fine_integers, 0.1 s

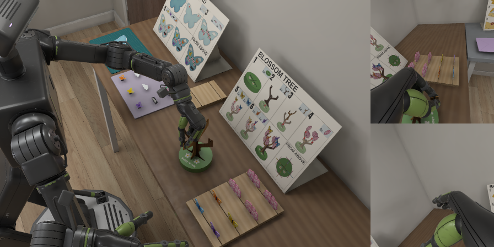R 279 -574 408, 90 24 -36, 35 -89 29, 96, tips 15 -12 123, 21 106 124, 4 106 125, -13 107 122, -28 104 102. L 457 -192 148, -37 -29 -88, -66 75 3, 0, tips 17 -38 125, 18 -50 125, 6 -45 62, -10 -43 56, -22 -42 51. Base. Camera 207 -916 1144, 21 62 -76, 94 -33 0
27862,-57422,40771,24581,7264,17673,9600,1497,-1206,12306,2111,10566,12423,395,10633,12532,-1254,10669,12163,-2815,10436,10223,45698,-19194,14788,9462,-24931,1995,0,1677,-3800,12462,1820,-4976,12517,635,-4544,6246,-1026,-4296,5626,-2184,-4159,5104,0,0,0

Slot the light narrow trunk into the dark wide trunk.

27868,-57421,40771,24571,7265,17680,9600,1492,-1200,12307,2113,10562,12425,393,10631,12533,-1256,10666,12164,-2816,10434,10224,45730,-19121,14747,9380,-24889,1877,0,1992,-5014,12055,1911,-3851,12067,637,-4546,6238,-1061,-4248,5582,-2133,-4118,5163,1,0,0
